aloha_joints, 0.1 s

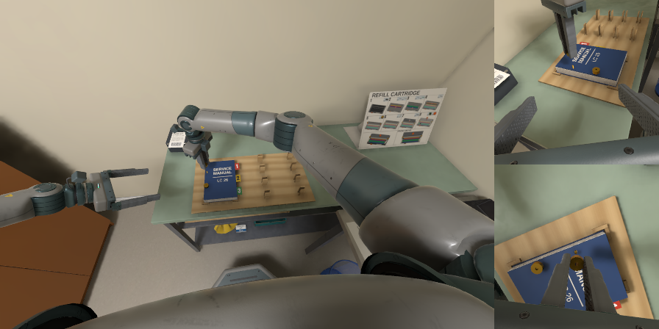R joints 71 -2 -87 66 -108 85 11, 628 117 101, 0 1 -100, 85 -53 0, 20. L joints 81 79 -120 113 -18 18 -102, 513 310 165, 40 -75 -53, -88 -47 0, 128. Torso joints 819. Base. Head -8 53. Camera 129 -7 736, 59 -9 -80, -14 -99 0
[1.421, 1.373, -2.090, 1.967, -0.321, 0.318, -1.788, 1.00, 1.245, -0.042, -1.527, 1.158, -1.893, 1.483, 0.197, 0.15, 0.819, 0.000, 0.000, 0.000, -0.139, 0.923]

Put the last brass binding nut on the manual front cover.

[1.421, 1.374, -2.090, 1.967, -0.321, 0.319, -1.788, 1.00, 1.237, -0.044, -1.531, 1.152, -1.899, 1.475, 0.197, 0.00, 0.819, 0.000, 0.000, 0.000, -0.139, 0.923]
